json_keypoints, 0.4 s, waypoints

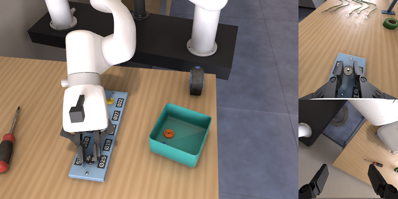R 382 -90 329, 0 3 -100, 70 72 2, 89. L 715 165 41, 75 32 -58, 39 -92 0, 24. Camera 954 403 565, -62 -22 -76, -31 95 -3
{"right": {"points": [382.2, -93.2, 448.5, 344.2, -128.8, 327.4, 420.1, -50.6, 329.6]}, "left": {"points": [625.0, 127.1, 111.1, 723.2, 145.0, 41.0, 705.9, 185.4, 40.9]}}

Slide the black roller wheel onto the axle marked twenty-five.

{"left": {"points": [624.9, 127.1, 111.0, 725.7, 139.0, 40.8, 703.3, 191.4, 40.7]}}
